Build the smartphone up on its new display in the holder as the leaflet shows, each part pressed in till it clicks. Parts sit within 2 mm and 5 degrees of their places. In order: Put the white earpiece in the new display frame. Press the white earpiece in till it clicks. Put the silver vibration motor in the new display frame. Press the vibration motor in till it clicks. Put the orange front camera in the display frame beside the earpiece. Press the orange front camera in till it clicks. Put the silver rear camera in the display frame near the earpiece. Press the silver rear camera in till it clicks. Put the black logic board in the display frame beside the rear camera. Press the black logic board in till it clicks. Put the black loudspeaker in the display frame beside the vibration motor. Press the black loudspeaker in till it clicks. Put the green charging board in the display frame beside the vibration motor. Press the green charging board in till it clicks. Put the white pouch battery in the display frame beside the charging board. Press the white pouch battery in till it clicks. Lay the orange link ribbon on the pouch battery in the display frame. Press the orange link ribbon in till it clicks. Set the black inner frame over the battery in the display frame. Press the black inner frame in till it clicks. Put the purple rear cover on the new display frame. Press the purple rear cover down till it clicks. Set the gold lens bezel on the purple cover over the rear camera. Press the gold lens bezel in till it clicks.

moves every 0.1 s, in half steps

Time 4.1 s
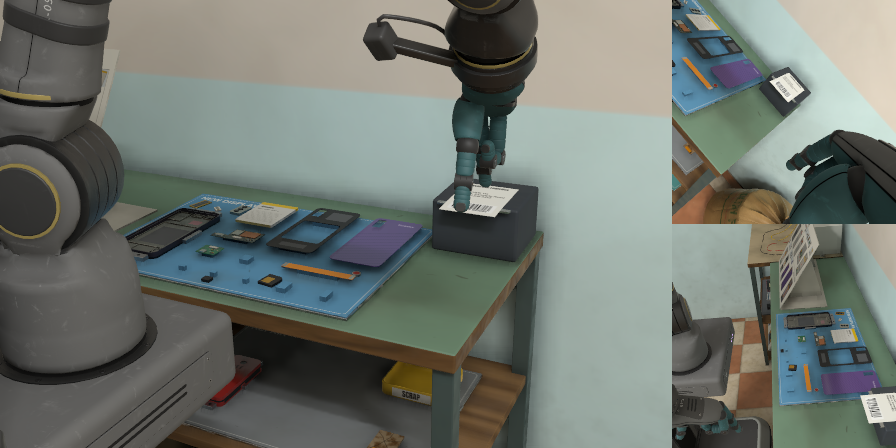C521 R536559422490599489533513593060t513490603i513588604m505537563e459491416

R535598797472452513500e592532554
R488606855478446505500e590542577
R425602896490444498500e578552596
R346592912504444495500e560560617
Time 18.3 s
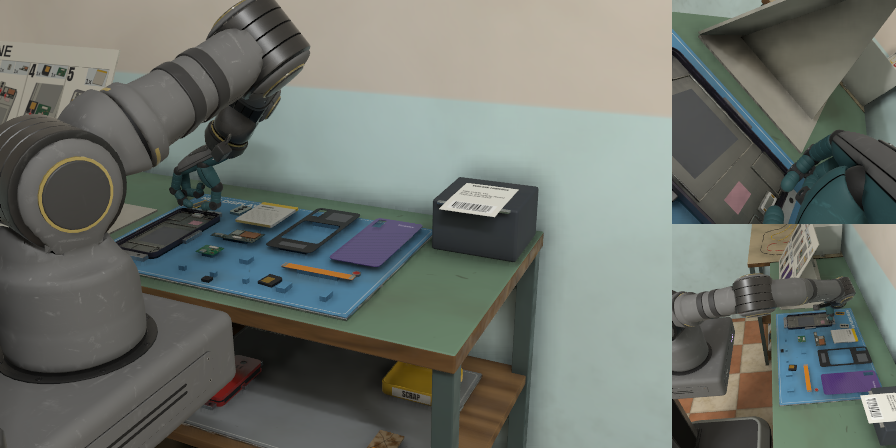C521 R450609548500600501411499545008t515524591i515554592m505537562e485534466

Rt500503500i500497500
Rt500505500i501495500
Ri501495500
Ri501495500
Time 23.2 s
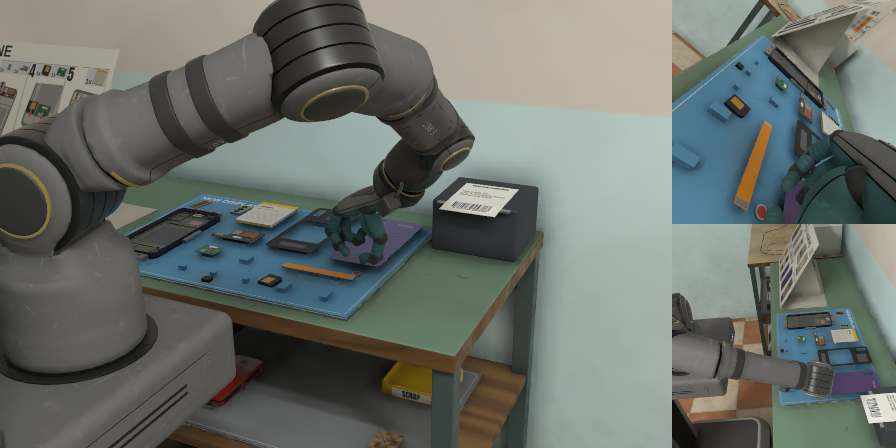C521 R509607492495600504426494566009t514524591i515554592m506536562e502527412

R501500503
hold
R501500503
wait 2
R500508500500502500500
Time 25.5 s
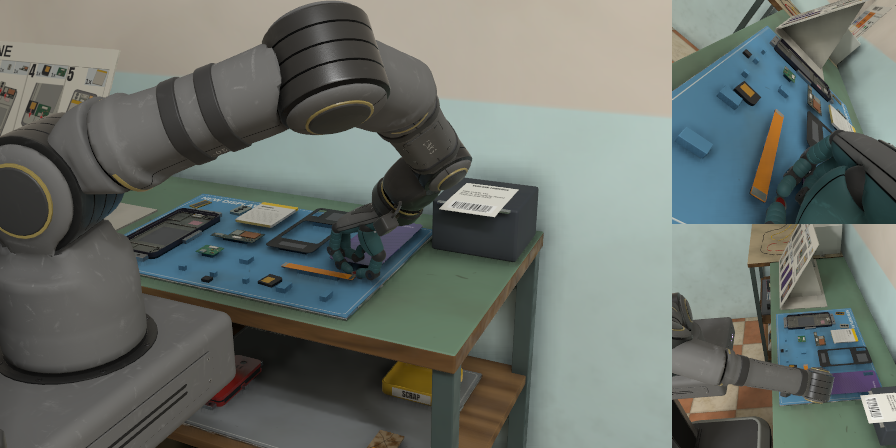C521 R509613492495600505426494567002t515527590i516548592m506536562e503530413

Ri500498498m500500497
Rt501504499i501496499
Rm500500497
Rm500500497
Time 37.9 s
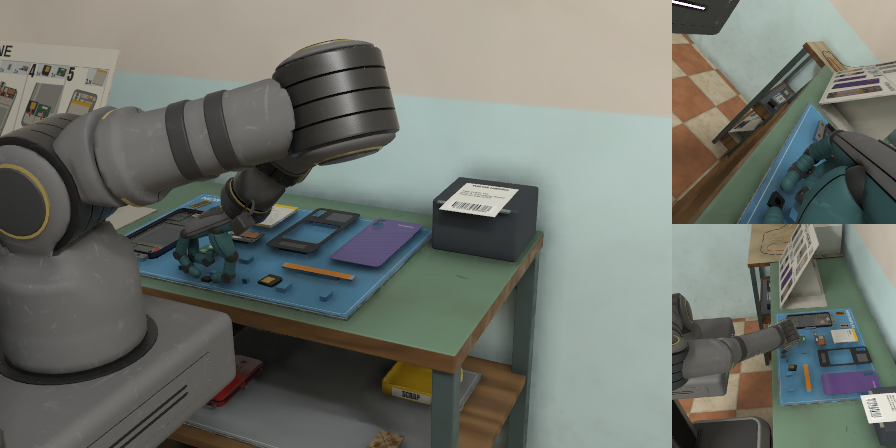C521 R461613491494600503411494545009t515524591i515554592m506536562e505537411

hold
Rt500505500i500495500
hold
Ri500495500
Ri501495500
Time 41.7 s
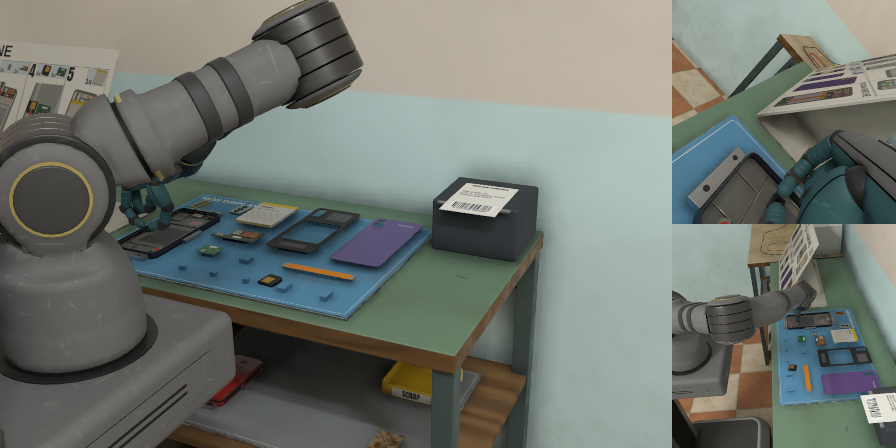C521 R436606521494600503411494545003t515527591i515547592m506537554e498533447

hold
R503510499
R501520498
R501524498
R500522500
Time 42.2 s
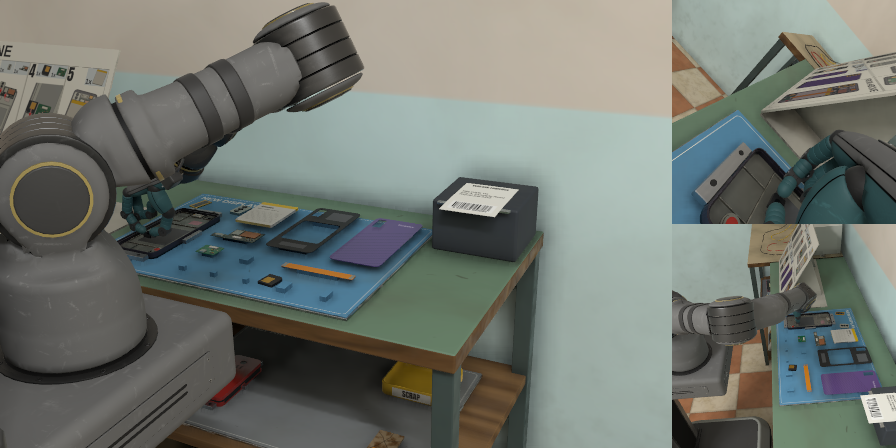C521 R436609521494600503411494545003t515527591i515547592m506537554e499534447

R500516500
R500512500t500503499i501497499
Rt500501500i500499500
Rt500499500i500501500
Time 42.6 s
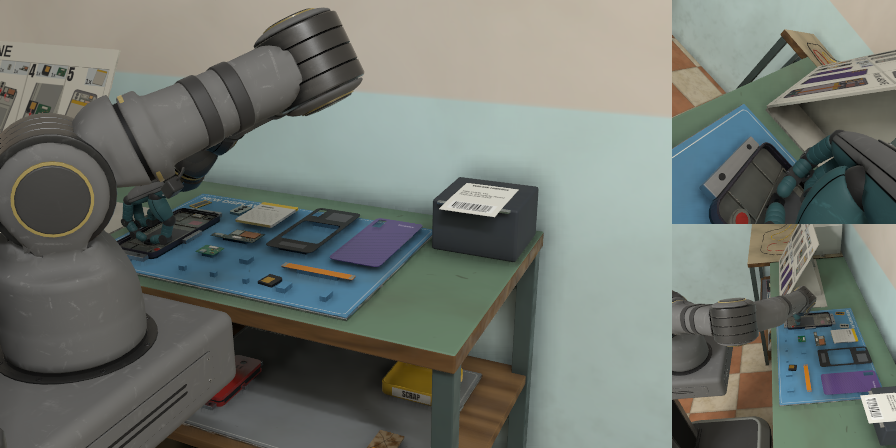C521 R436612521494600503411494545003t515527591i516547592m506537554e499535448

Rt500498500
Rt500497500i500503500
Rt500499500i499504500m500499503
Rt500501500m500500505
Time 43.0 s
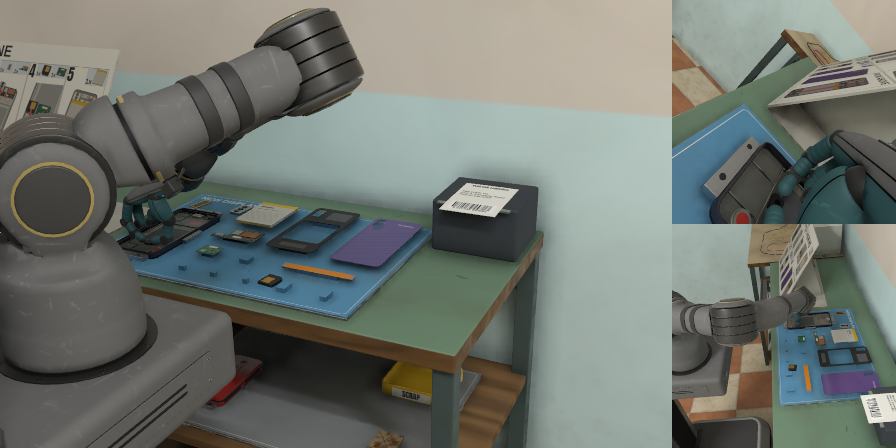C521 R436612521494600503411494545006t515525591i515550592m506537554e499535448

Rm500500505
R502498501m499500505
R502490501
R503480499500502500500m500500503
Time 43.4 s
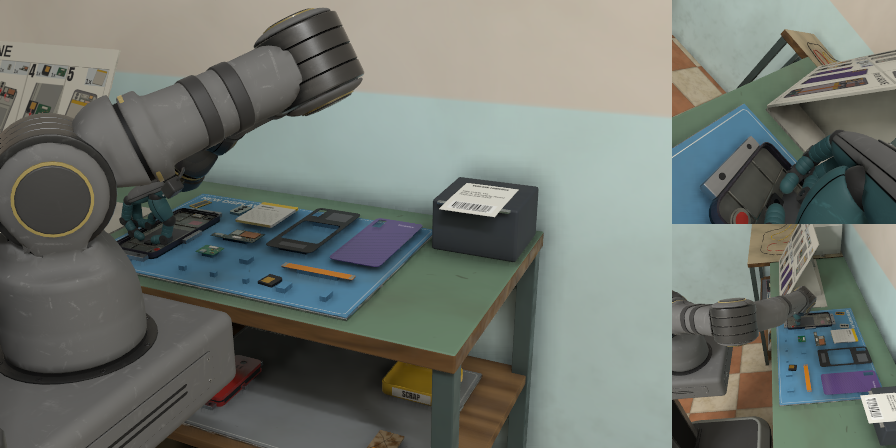C521 R436611521494600503411494545005t515526591i515552592m505537561e499535448

R512470493501518498500
R525464485499536497500m500500501
R541462478496556494500
R550466473494566495500
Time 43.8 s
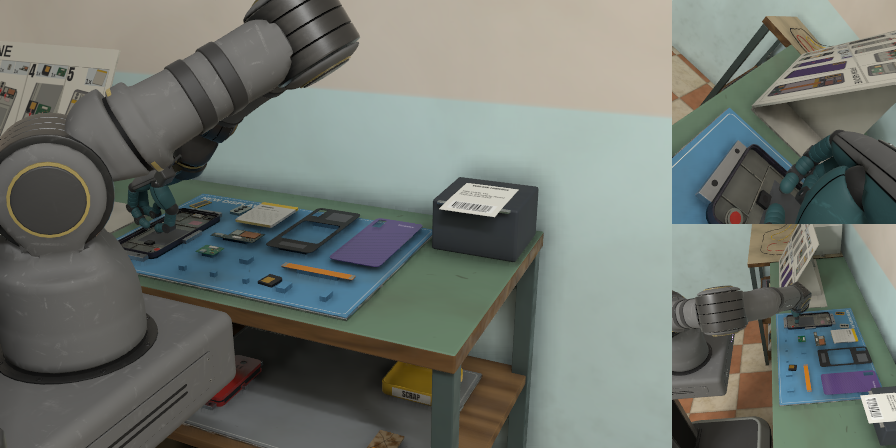C521 R440606519497600503420495560005t515526591i515552592m505537562e497525442

R545476475494564495500
R533486482495552496500
R518494491497532496500
hold
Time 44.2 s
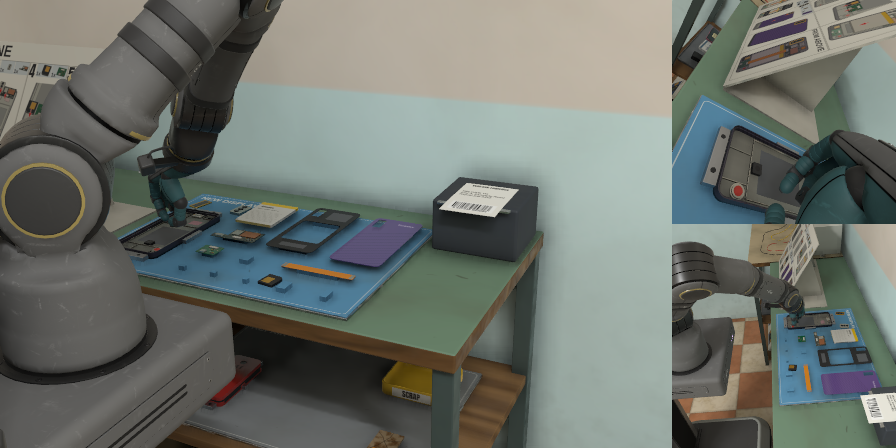C521 R446602516500600500444500583005t515526591i515552592m505537562e486508437

hold
hold
hold
Rt503502501i500503501m500500501
Rt520512501i498515507m499502514
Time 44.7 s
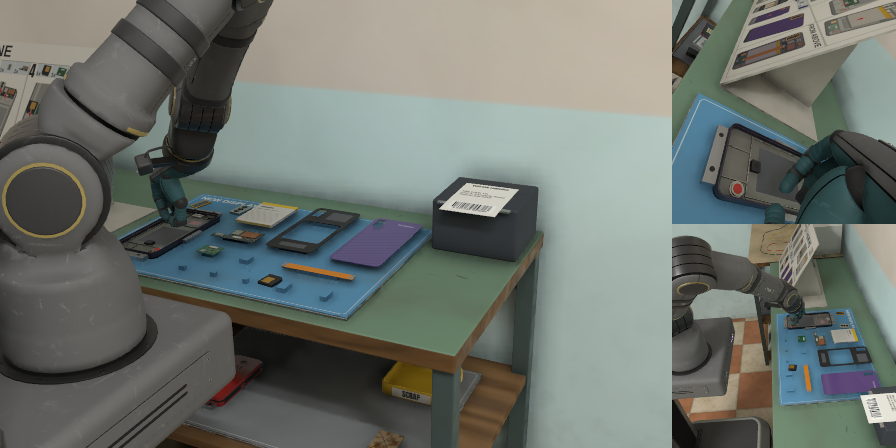C521 R446602515500600500445500584005t515527591i515552592m505537562e485507437

Rt535526495i501544505m498522537
Rt536539484i503557493m498566538
Rt520545474i508549483m499589508
Rt500539473i508527484
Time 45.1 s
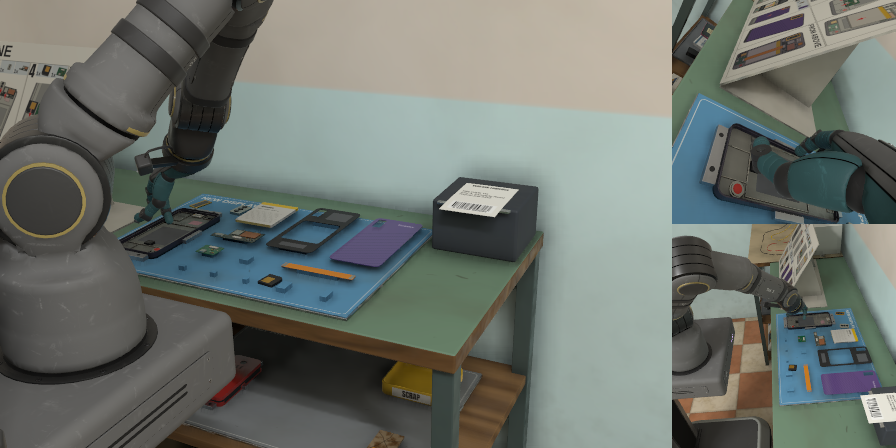C521 R446602515500600500445500584027t557562580i517609591m503594606e485508437

Rt491525482m501533481
Rt493511492i501500501m501507493
Rt496496503i495483515m500483512
Rt494482511i492457524m499442516
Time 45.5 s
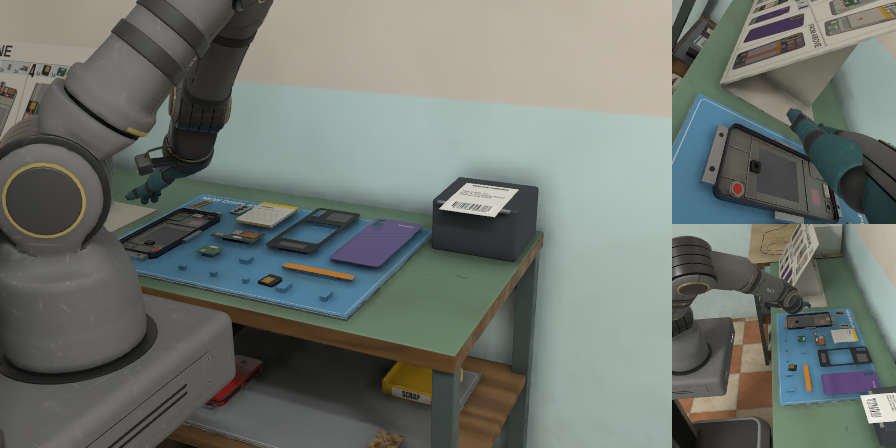C521 R446602515500600500445500584023t550586562i522617585m504626588e485508437

Rt485469511i494433519m501417489
Rt475462502i497442508m502432465
Rt476469497m503467462
Rt484480495
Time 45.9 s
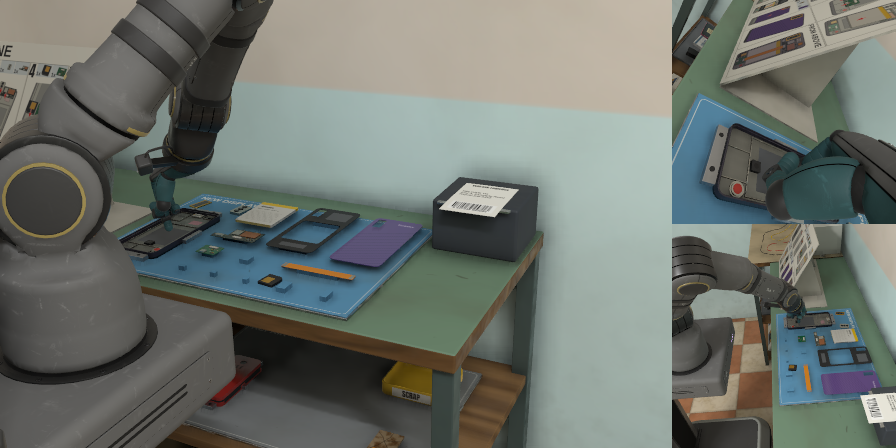C521 R446602515500600500445500584000t527548571i514548607m505538571e485508437

Rt493490498m500498494
Rt497497498m500499496
R495500506t497497498i501495499
R484500519
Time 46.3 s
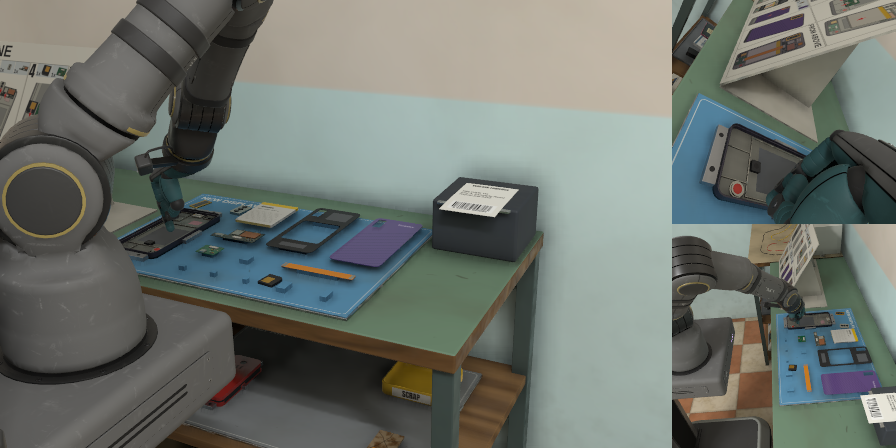C521 R446602515500600500445500584000t520539569i514544606m505536564e485508437

R472504531m500500499
R463510540499502502500t500499500
R464514538
R473514529
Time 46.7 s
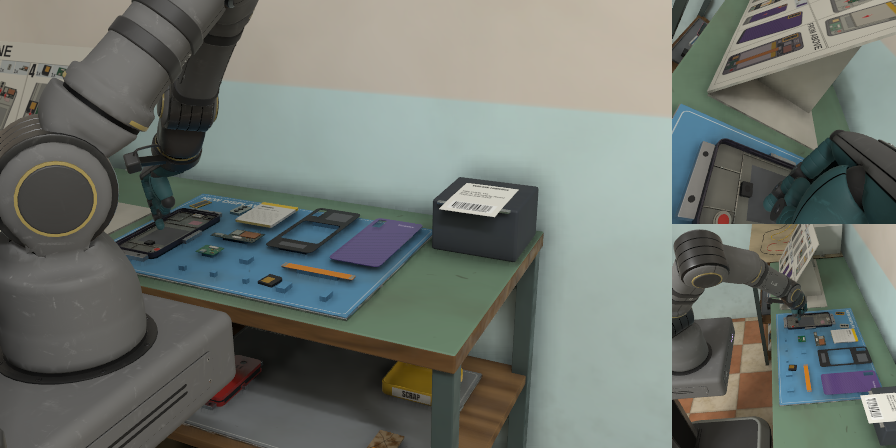C521 R441604522500600500446500584000t518537567i515539604m505536563e481508445

R483514517
R495514506
R499516502
R502516501
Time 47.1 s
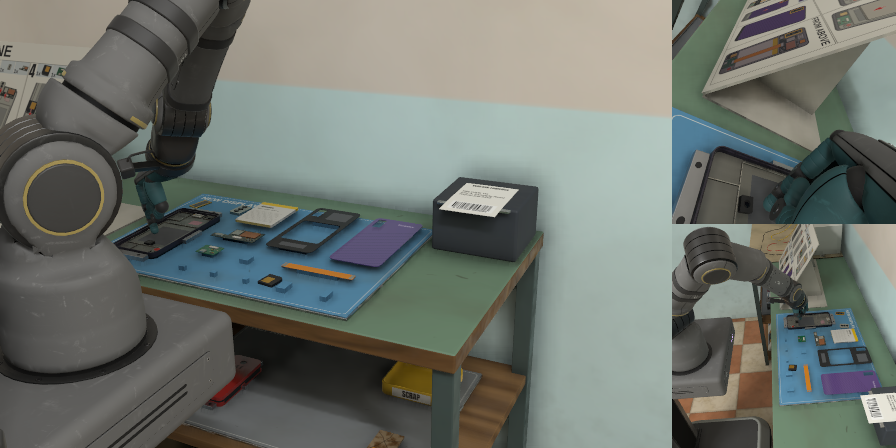C521 R439607524500600500446500584000t518537567i515539604m505536563e479509449

R500514500
R502510501
R501506498
R499502493
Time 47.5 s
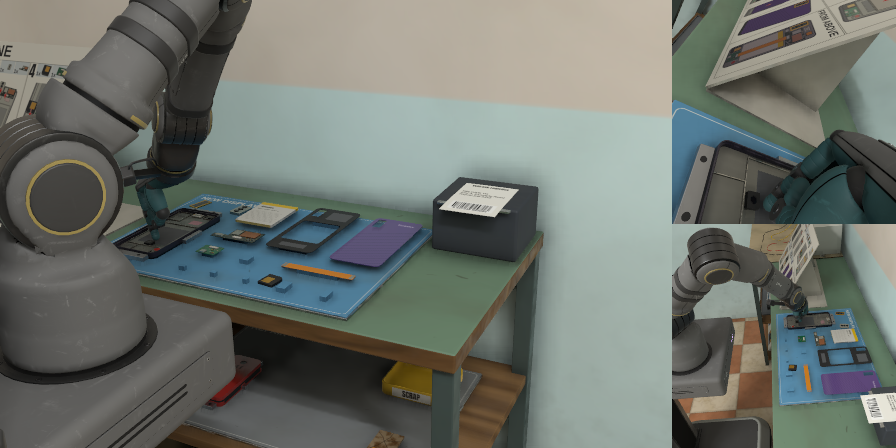C521 R439609524500600500446500584000t518537567i515539604m505536563e479509450

R496500489
R496500489
hold
hold
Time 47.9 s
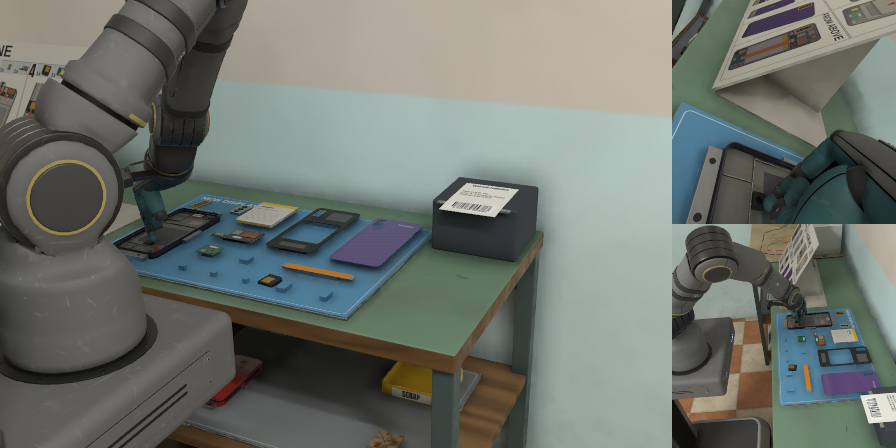C521 R438609522500600500446500584000t518537567i515539604m505536563e478508450

Ri499501500
Ri499502500
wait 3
R499498497i499503501
R498496495500498500500
R498494495i499503501
hold
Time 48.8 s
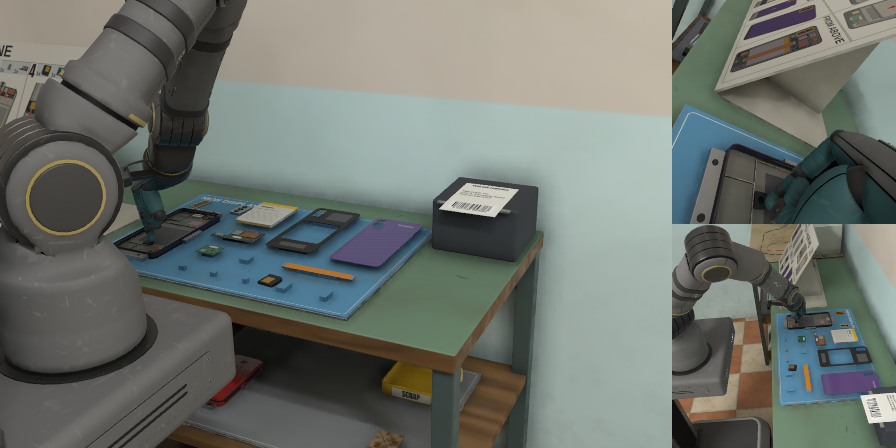C521 R438609522500600500446500584000t518537568i514541605m505536563e478508449

R499496497
Ri500499500
hold
Ri500498499
hold
Ri500498499
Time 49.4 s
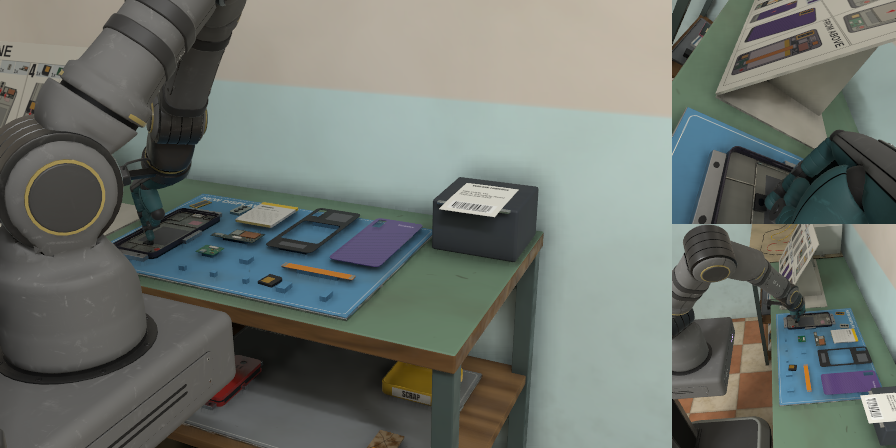C521 R437608522500600500445500584000t518537568i514541605m505536563e478508449

Ri500497499
hold
R501498498
R501496498
R499494497
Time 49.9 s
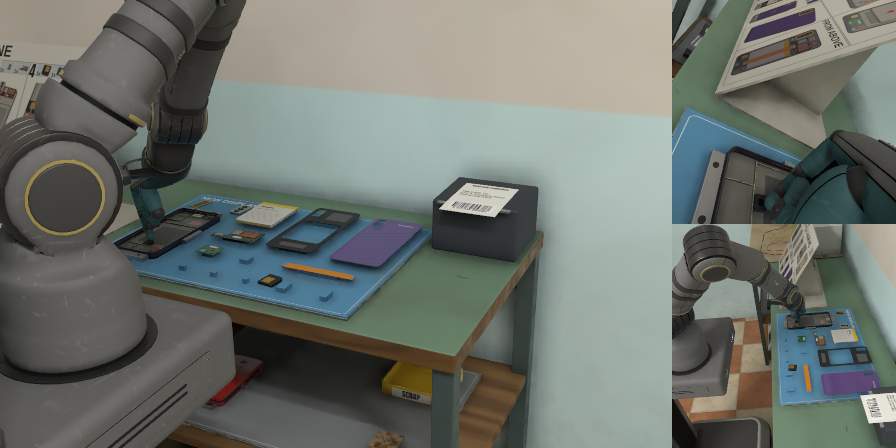C521 R437608521500600500445500584000t518537568i514541605m505536563e478508449

R498494495
hold
hold
hold
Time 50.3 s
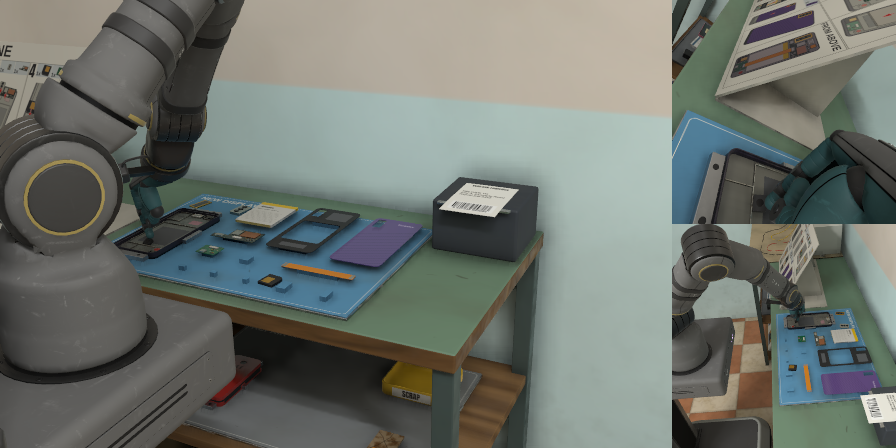C521 R437607521500600500446500584000t518537568i514541605m505536563e478507448

hold
R497500496
R496498494501500498500
R495496491
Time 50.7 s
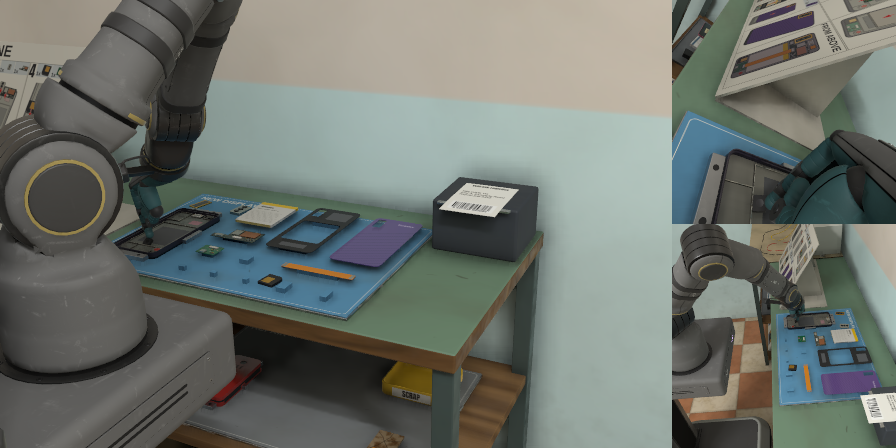C521 R437607521500600500446500584000t518537568i514541605m505536563e478507448

R495498491
R495500491
Ri500496499
hold
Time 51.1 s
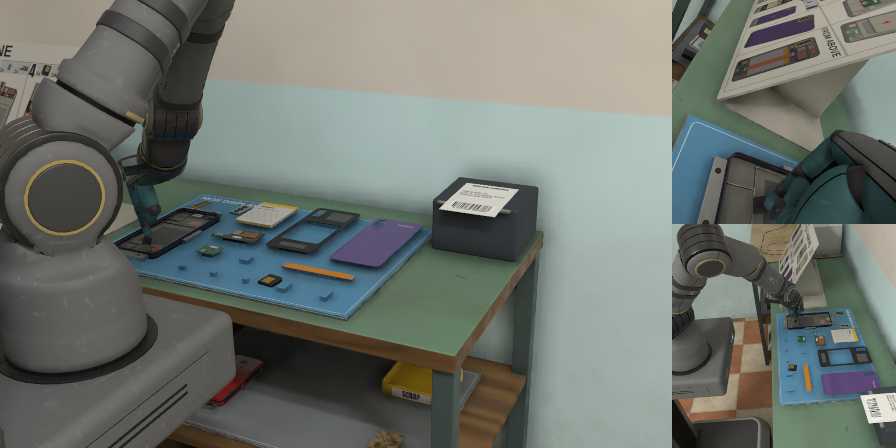C521 R437606520501600501446500584000t518537568i514541605m505536563e476505447

hold
Ri500498499
hold
hold
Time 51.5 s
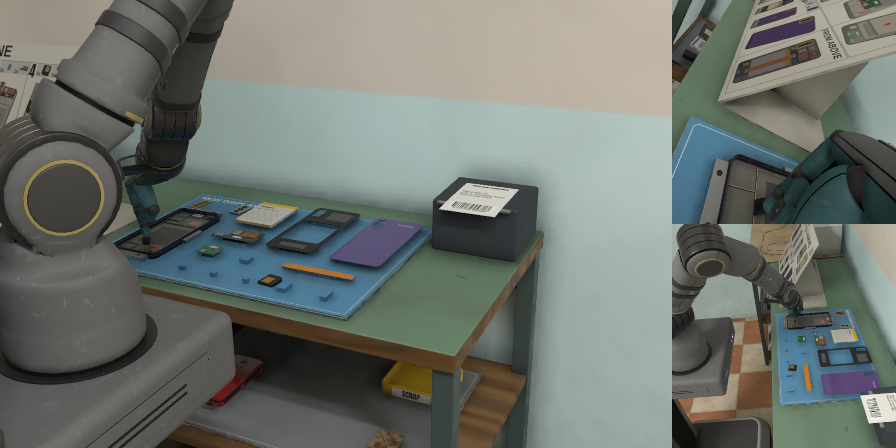C521 R436606520500600501446500584000t518537568i515538604m505536563e476505447

hold
Ri500501500
hold
Ri500502501
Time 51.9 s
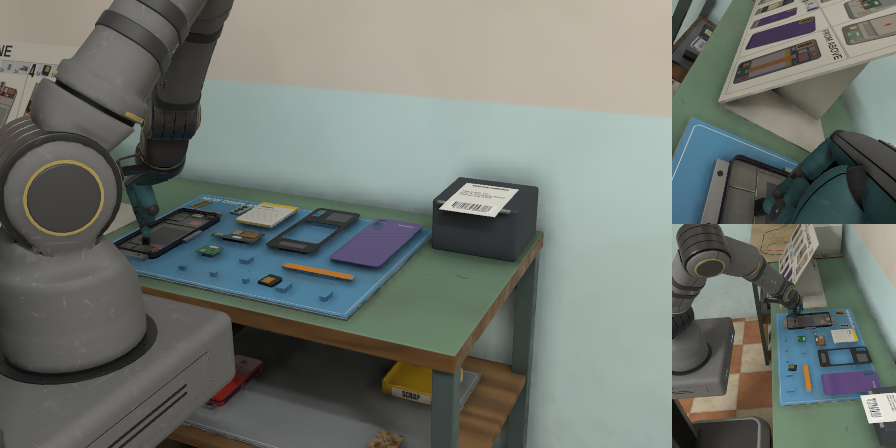C521 R436606520500600501446500584000t518536568i515537604m505536563e476505447

R504506497497500501500i499502501
R503506495i499503501
R503508493i499502501
R502508492
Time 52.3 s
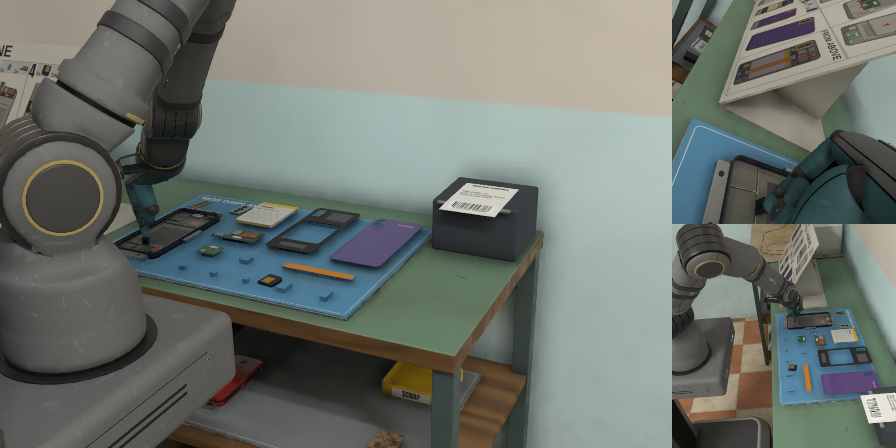C521 R436606519500600500446500584000t518537568i515539604m505536563e477506447

R502508492i499502501
hold
Ri499503501
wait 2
R504510497i499504501
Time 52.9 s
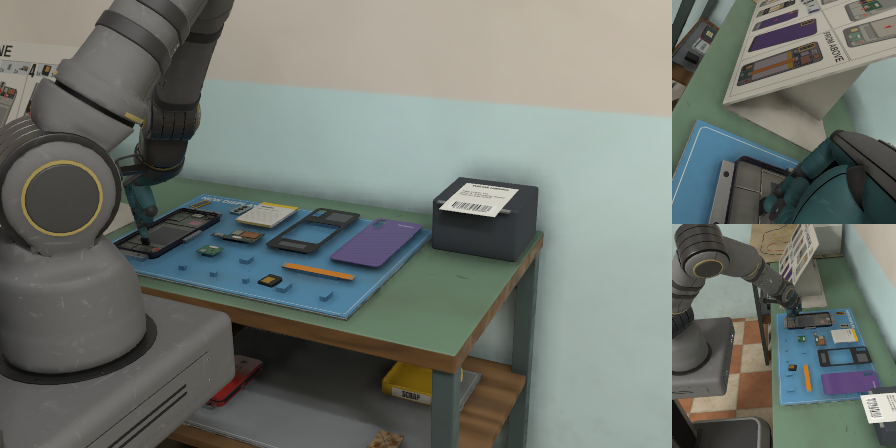C521 R436606519500600500446500584000t518537568i515539604m505536563e477505447

R503512495
R501512494
R500512491
hold
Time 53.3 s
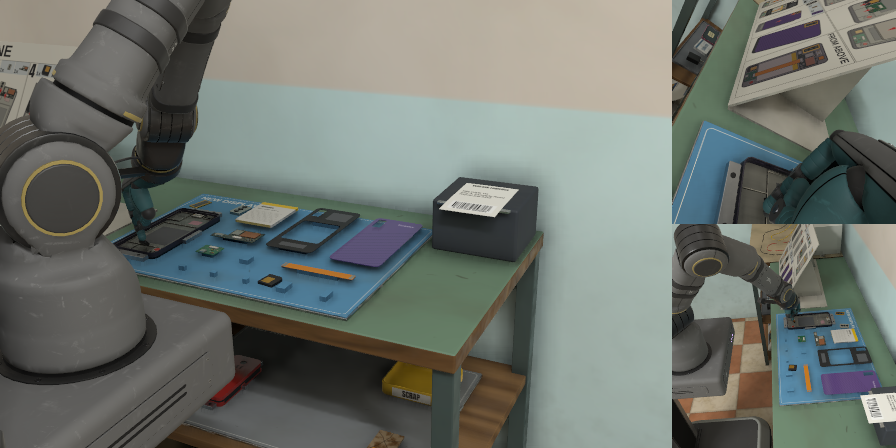C521 R435606518500600500446500584000t518537568i515537604m505536563e476505447

R504510497498500499500
Ri500502501
hold
hold
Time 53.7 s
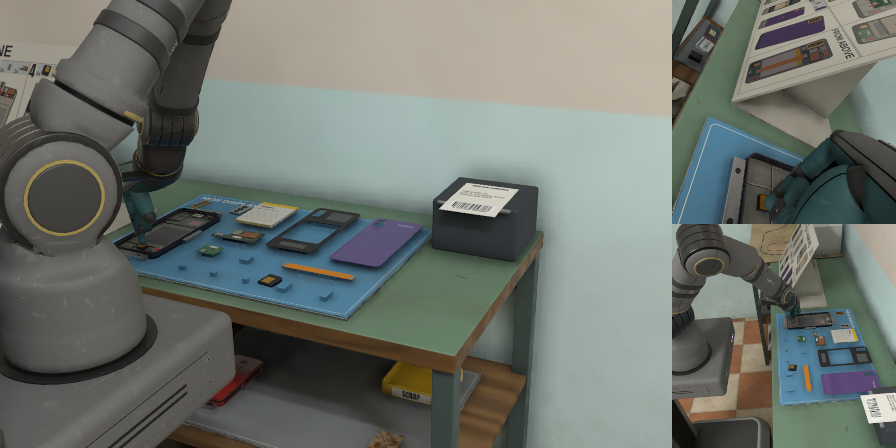C521 R436608517500600499446501584000t518537568i515540605m505536563e476505447

R502490501i499500500
R502482501i500499500
R502476501
R503476499
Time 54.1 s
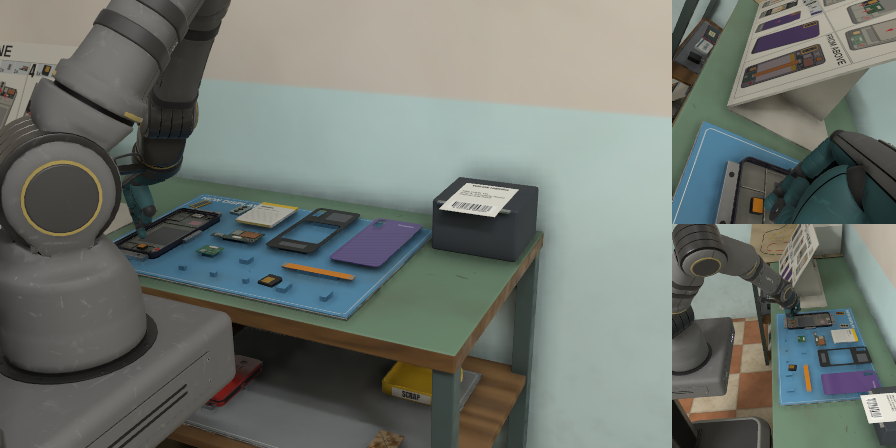C521 R436605517500600499446501584000t518537568i515540604m505536563e476504446

R501482498
hold
hold
R502498501
hold
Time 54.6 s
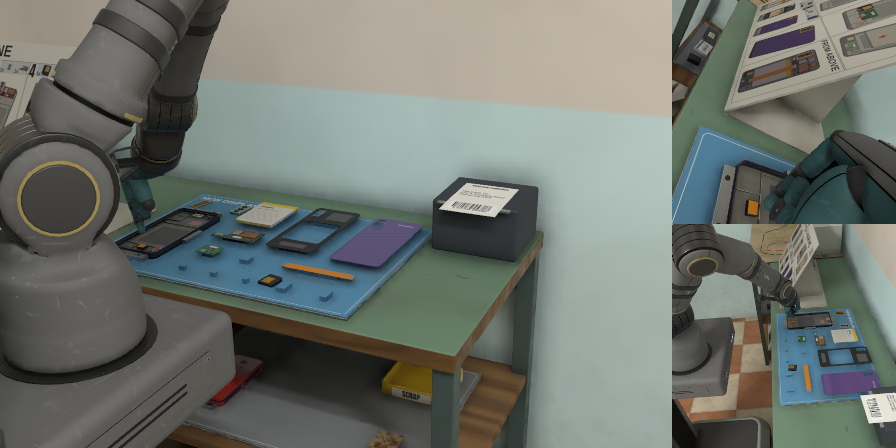C521 R436603517500600499446501584000t518537568i515540604m505536563e477504444

hold
Ri500501500
Rt500500506i499508502
Rt498493525i498524504
Rt496473536i498539502
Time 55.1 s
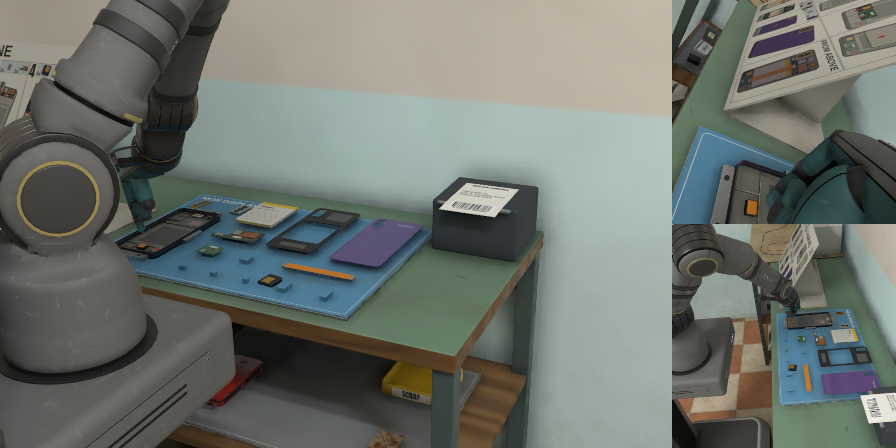C521 R436603517500600499446501584000t518537576i514549607m505536563e477504444

Rt495457529i499540498
Rt497461513i500527495
Rt498475500
Rt500489498
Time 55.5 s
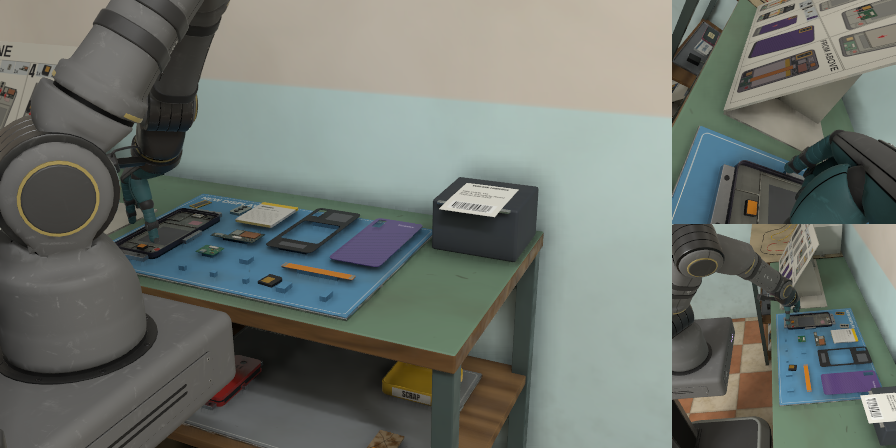C521 R436603517500600499446501584053t513495605i513585605m505536563e477504444

hold
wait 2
R500500500500496500500t500502500i500498500
R499502502502494501500t500507501i500492496
R499502502502490501500t500510498i500489491
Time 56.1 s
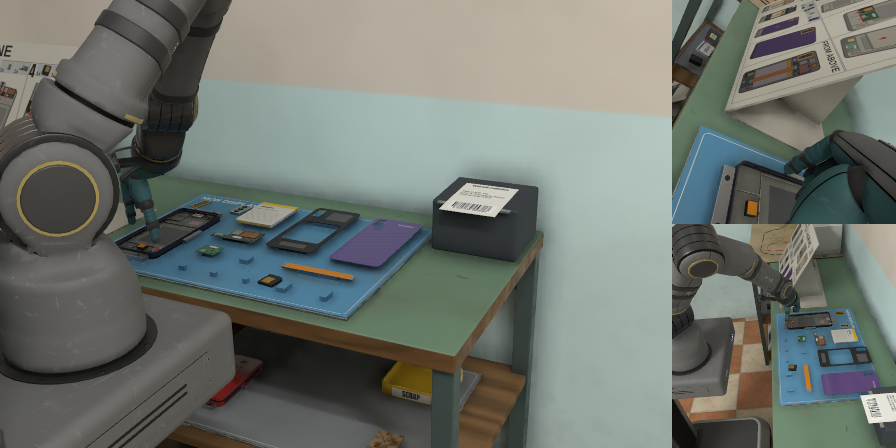C521 R436603517500600499444501583054t513493604i513581606m505536563e478504444

R499504502502488501500t500513493i500491489
R497504501502484501500t499513487i500492489
R497506501501482503500t500510488i501491493
R499506502501480503500t500510492i501490496
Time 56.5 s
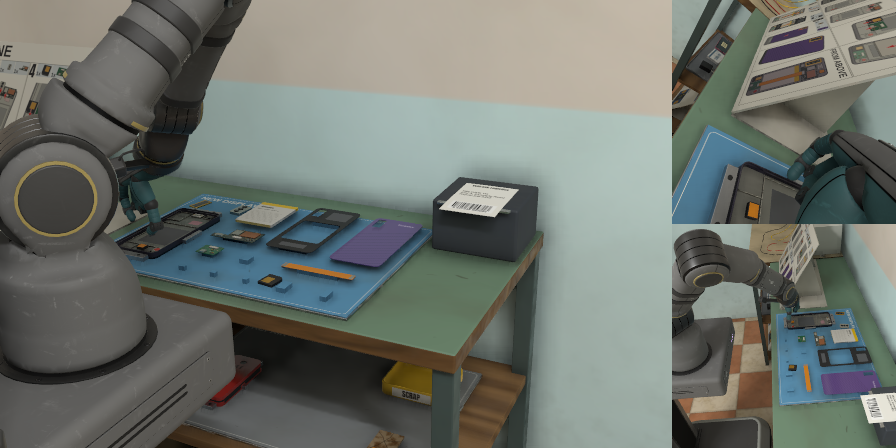C521 R435604517500600500437499578031t513509593i513567593m505536563e482508444

R500506500501478503500t501509497i501491499
R500506500504476502500t501512499i501489500
R499504502504476502500t501510500i500495500
R499504502504476502500i501495500
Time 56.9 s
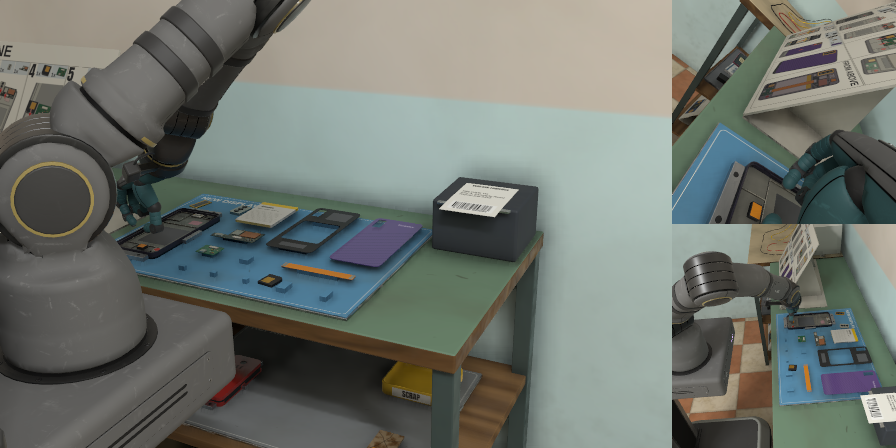C521 R435605518498600502427498568013t514521590i514556592m505536563e490516444

R499504502501476503500t501504500
R500504500501478503500t500495499i501497499
R500504500501478503500t500497499i501495498m500500497e531550499
R500502500503480504500t500501500i500499500m500501500
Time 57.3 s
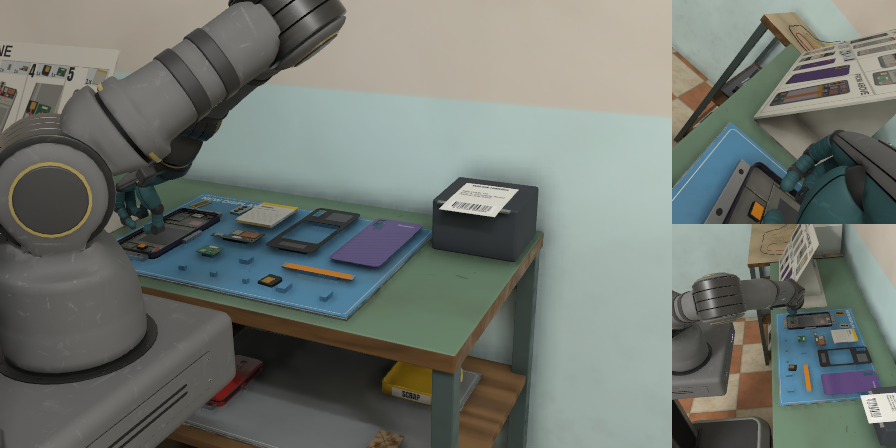C521 R434606518497600502418496558011t514521590i515553591m505536562e495524445

R500502500503480504500m500500501
R500502500501482503500t500504500
R500502500501486503500t500500499i500499500m500499500
R500502500500490500500t500502499i500496499m500500498
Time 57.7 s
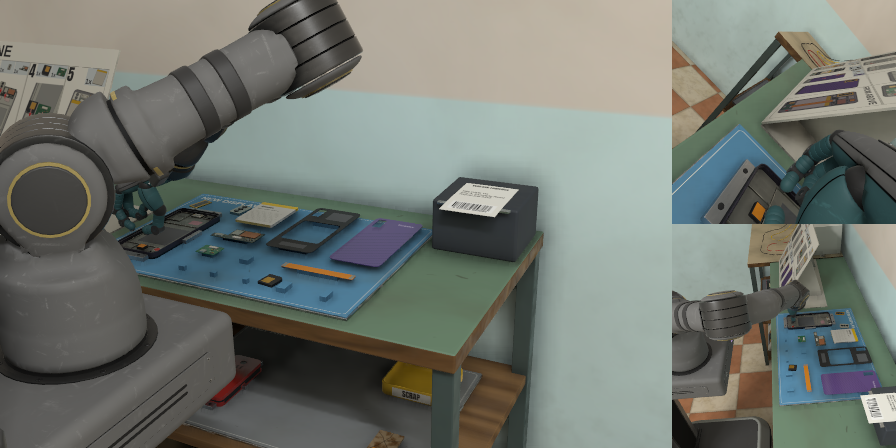C521 R434606518495600503412494548007t514525590i515553591m505536563e498531445

R502500501500492500500t500500501i500499500m500501500
Rt500501501i499502501m500501501
Rm500500501
R500500500
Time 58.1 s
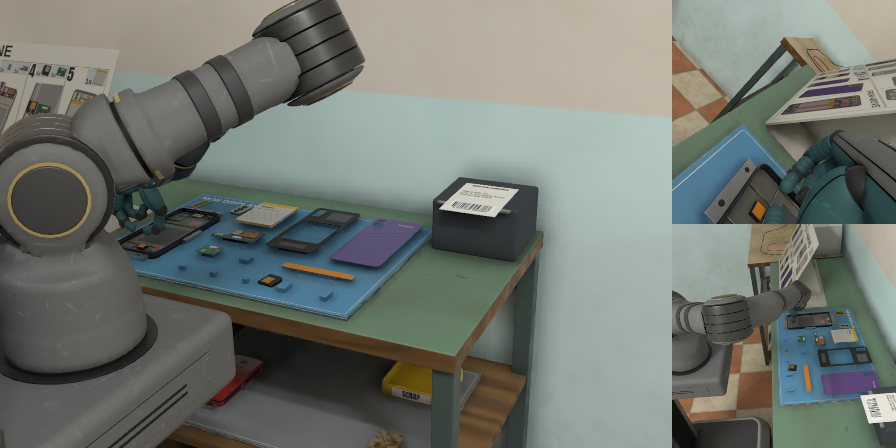C521 R434606518495600503411494545007t514525591i515553592m505537562e499532445

hold
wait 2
R501510498
R501520498500502500500
R501526498
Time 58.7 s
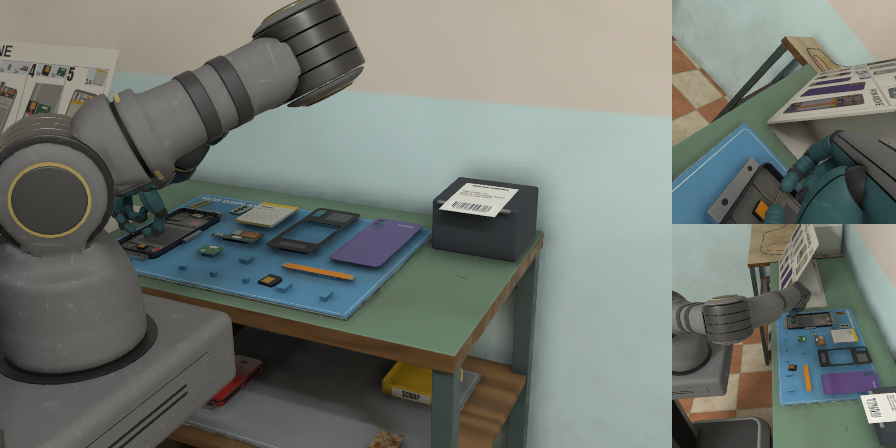C521 R434607518495600503411494545007t514526591i515553592m505536562e499533446

R501524498
R500516500
R502510501
R502504501
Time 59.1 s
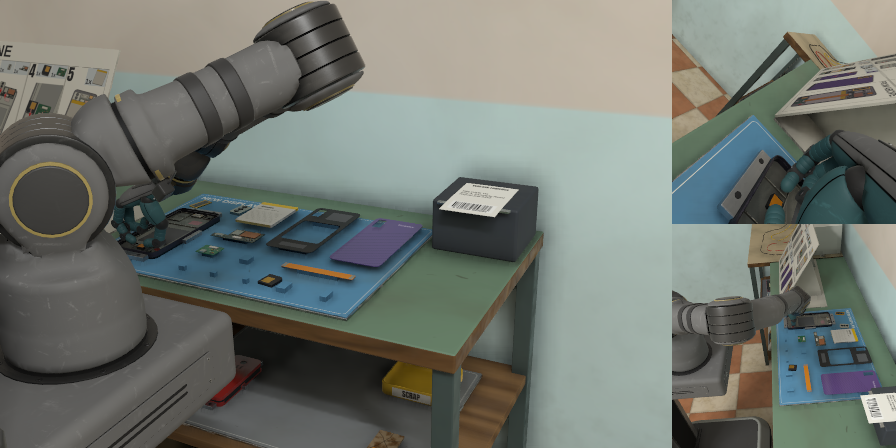C521 R434611518495600503411494546007t514526591i515553592m505536562e499534447

hold
hold
Rt500505500i500499500
hold
hold
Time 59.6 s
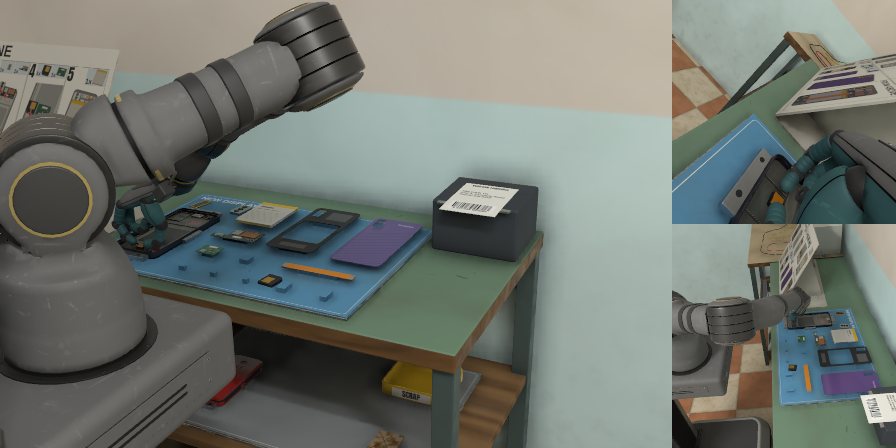C521 R434612518495600503411494546004t514529591i515553592m505536562e499534447

Rt500503500
hold
Rt500502500
Rt500502500
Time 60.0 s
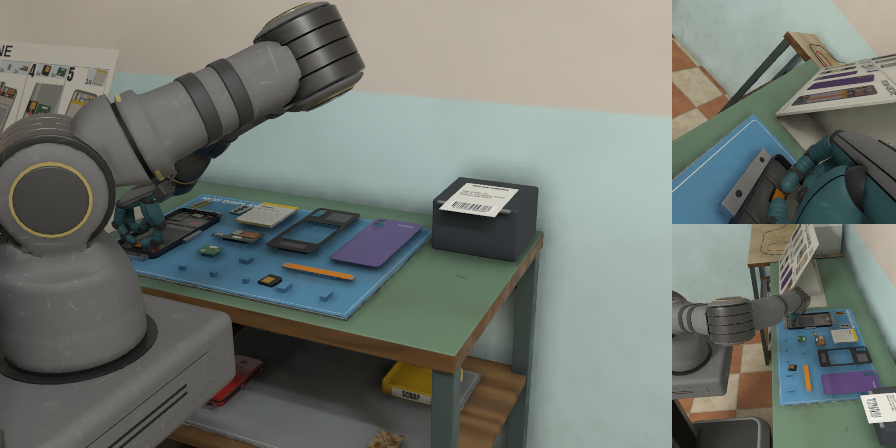C521 R434612518495600503411494546001t515532591i515553592m505536562e499534447

Rt500503500
Rt500503500
Rt500498499i500499499
Rt501500498i501496498m500500499
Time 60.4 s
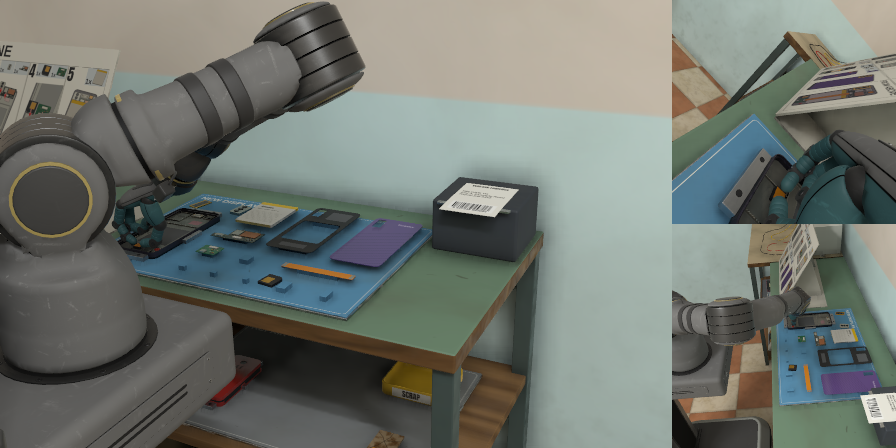C521 R434612518495600503411494546000t515533591i515553592m505536562e499534447

Rt501502498i501495498m500500497
R500500500
Rm500500497
Rt500504498m500500497
hold
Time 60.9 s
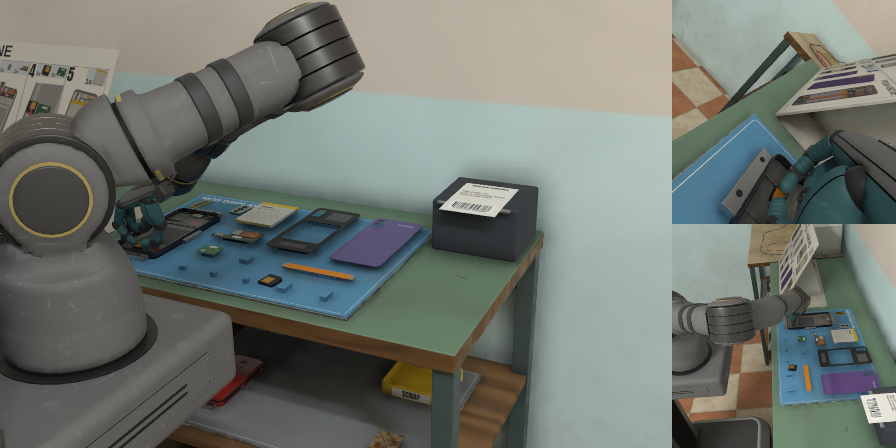C521 R434612518495600503411494546000t515531590i515552592m505537558e499534447

Rm500500497
hold
R500496500
R500486500m500501498
R505476504
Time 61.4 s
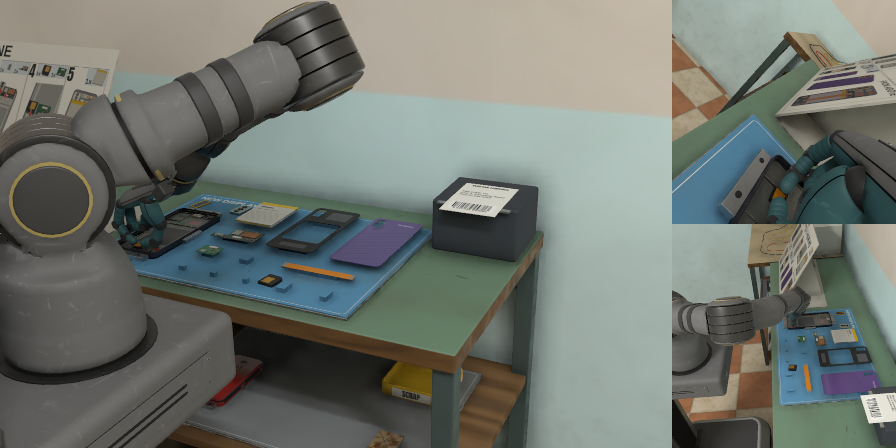C521 R434611518495600503411494546000t515532590i515552592m505537555e499533446

R513466515
R529464538499500497500
R549466565497502496500
R565476588498502495500
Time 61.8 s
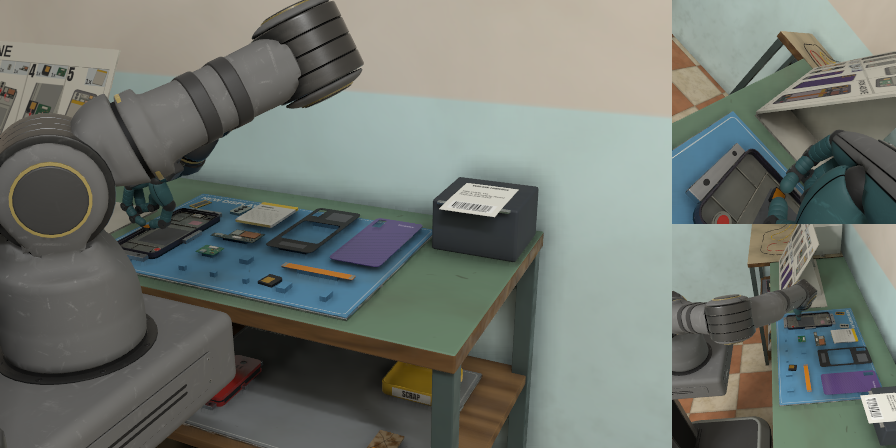C521 R438605523496600502411495546001t515532590i515552592m505538554e498533447

R574486601498502495500
R572498596498500495500
R563506583496500494500
R546512561
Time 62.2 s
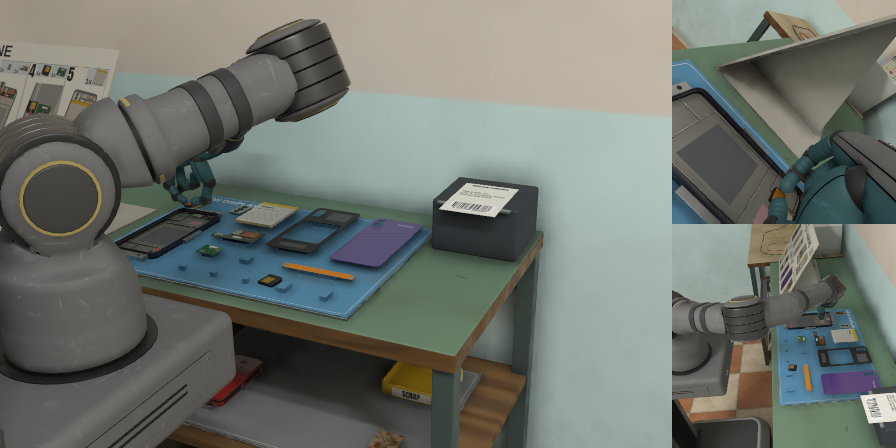C521 R451604539499600500411499546001t515532590i515552592m505538554e495539456

R530514540498502495500
R516514523500502496500
R508508511
hold
